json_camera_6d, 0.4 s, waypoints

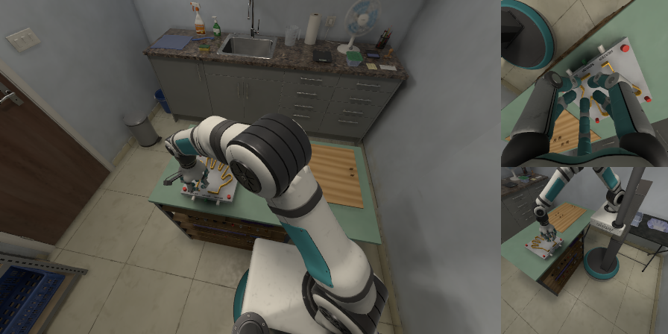R -226 72 789, 0 58 81, 19 -80 57, 28, tips 0 -22 146, 21 -7 146, 13 18 146, -13 18 146, -21 -7 147. Base. Head 12 54. Camera 1699, 0 -58 -81
{"arm": {"position": [-0.226, 0.072, 0.789], "rotation": [-0.981, -0.158, 0.114, 0.194, -0.799, 0.569], "gripper": 0.028, "thumb": [0.000, -0.022, 0.146], "index": [0.021, -0.007, 0.146], "middle": [0.013, 0.018, 0.146], "ring": [-0.013, 0.018, 0.146], "little": [-0.021, -0.007, 0.147]}, "base": [0.000, 0.000, 0.000], "head": [0.201, 0.949]}

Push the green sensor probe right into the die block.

{"done": true}
